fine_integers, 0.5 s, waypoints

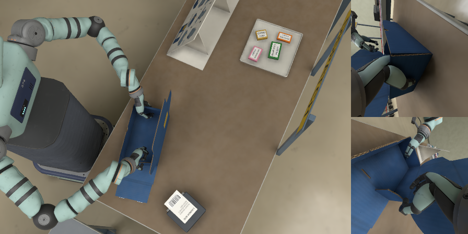R 567 -121 882, 39 -4 -92, 12 99 0, 18, tips 14 18 90, 14 60 91, 5 36 62. L 531 115 808, 57 8 -81, -7 100 5, 4, tips 10 -33 103, 18 -49 104, 4 -50 104. Base. Camera 838 -368 2422, -11 28 -95, 98 19 -6
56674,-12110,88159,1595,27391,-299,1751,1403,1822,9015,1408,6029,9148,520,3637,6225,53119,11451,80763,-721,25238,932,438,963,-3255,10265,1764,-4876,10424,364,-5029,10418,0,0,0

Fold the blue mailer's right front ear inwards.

54682,-12645,87822,3979,27644,203,2035,1390,1735,9105,1358,6179,9148,520,3618,6137,53140,11584,80010,-654,25289,1007,0,1459,-4738,9682,1693,-3829,10048,326,-4657,10202,1,1,4
